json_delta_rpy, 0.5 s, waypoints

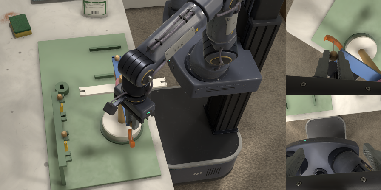R 263 -104 331, 0 0 -100, 0 -100 0, 110. L 397 475 236, -1 0 -100, 52 -86 -1, 15. Camera 556 1132 1216, -16 -60 -78, -98 18 7

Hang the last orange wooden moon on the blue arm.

{"right": {"position": {"x": 0.1, "y": -0.1, "z": -0.1}, "rotation": {"roll": 0.0, "pitch": -0.1, "yaw": 0.0}}, "left": {"position": {"x": 0.2, "y": -24.0, "z": -5.4}, "grip": 0.00}}
